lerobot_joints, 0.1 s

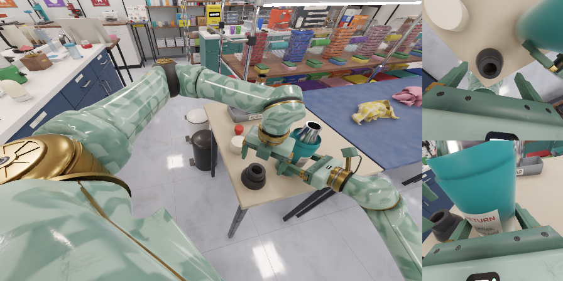R joints 55 20 -50 84 -103 49 -62, 591 48 65, 25 91 -32, 96 -26 0, 85. L joints 103 35 -91 114 -127 105 56, 469 113 97, 7 -2 -100, 16 -99 3, 102. Torso joints 232. Base. Camera 172 55 466, 51 47 -72, 68 -74 0
{"right_j1.pos": 55.4, "right_j2.pos": 19.7, "right_j3.pos": -49.7, "right_j4.pos": 84.3, "right_j5.pos": -102.6, "right_j6.pos": 48.9, "right_j7.pos": -62.1, "right_grip.pos": 77, "left_j1.pos": 102.9, "left_j2.pos": 34.7, "left_j3.pos": -91.1, "left_j4.pos": 114.1, "left_j5.pos": -127.2, "left_j6.pos": 105.3, "left_j7.pos": 55.8, "left_grip.pos": 93, "t1.pos": 232.1, "forward.pos": 0.0, "left.pos": 0.0, "turn_left.pos": 0.0}

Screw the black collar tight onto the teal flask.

{"right_j1.pos": 55.4, "right_j2.pos": 19.7, "right_j3.pos": -49.7, "right_j4.pos": 84.3, "right_j5.pos": -102.7, "right_j6.pos": 48.9, "right_j7.pos": -62.0, "right_grip.pos": 68, "left_j1.pos": 101.7, "left_j2.pos": 34.1, "left_j3.pos": -91.6, "left_j4.pos": 112.2, "left_j5.pos": -125.6, "left_j6.pos": 106.7, "left_j7.pos": 56.6, "left_grip.pos": 93, "t1.pos": 232.2, "forward.pos": 0.0, "left.pos": 0.0, "turn_left.pos": 0.0}
